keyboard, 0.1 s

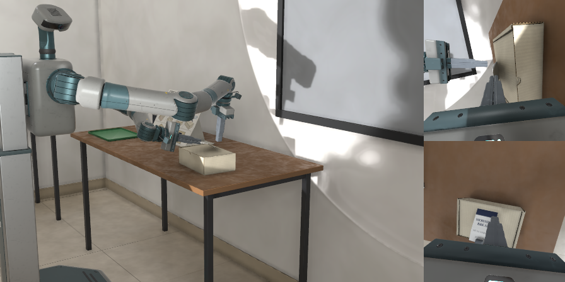R 31 515 2439, -11 98 18, 49 21 -85, 0. L -66 525 2429, 84 27 48, -23 96 -13, 0. Base. Camera 652, 0 21 98, 100 0 0

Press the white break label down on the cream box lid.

R> a4 f4 w6 L> a1 f5 s1
